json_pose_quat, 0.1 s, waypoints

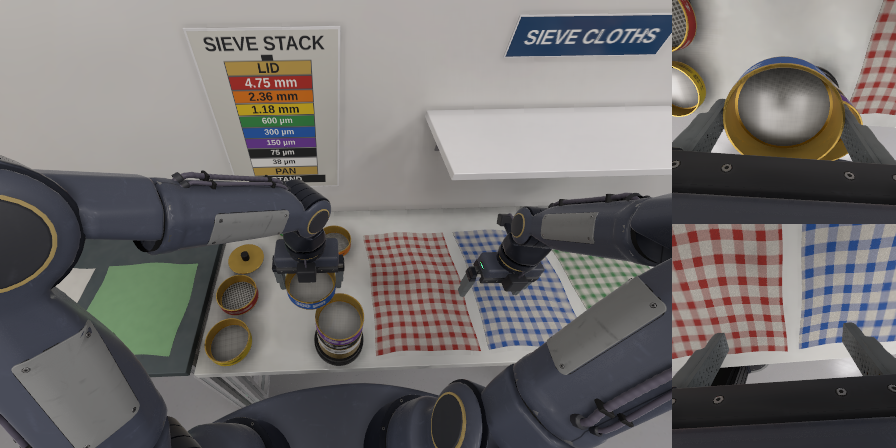R 329 -391 133, 0 0 -100, -8 -100 0, 110. L 357 7 200, 0 0 -100, -9 -100 0, 102. Base. Head -6 50. Camera 49 -10 750, 64 -7 -77, -11 -99 0
{"right": {"position": [0.329, -0.391, 0.133], "rotation": [0.000, -0.999, 0.042, -0.001], "gripper": 0.110}, "left": {"position": [0.357, 0.007, 0.200], "rotation": [0.001, -0.999, 0.043, -0.001], "gripper": 0.102}, "base": [0.000, 0.000, 0.000], "head": [-0.113, 0.873]}

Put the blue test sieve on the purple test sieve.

{"left": {"position": [0.321, -0.028, 0.195], "rotation": [0.001, -0.999, 0.041, -0.002], "gripper": 0.093}}
